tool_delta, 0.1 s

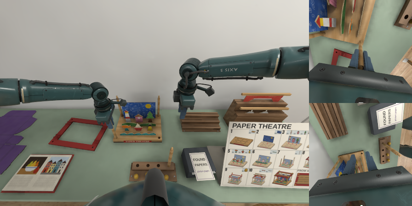R 121 383 367, 1 100 0, 0 0 -100, 30. L -221 481 378, 0 100 0, 1 0 -100, 13. Base. Head 0 41. Camera 626, 0 66 75, 100 0 0

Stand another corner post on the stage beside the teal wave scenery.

R500500500 L501500504500500500487 B500500500
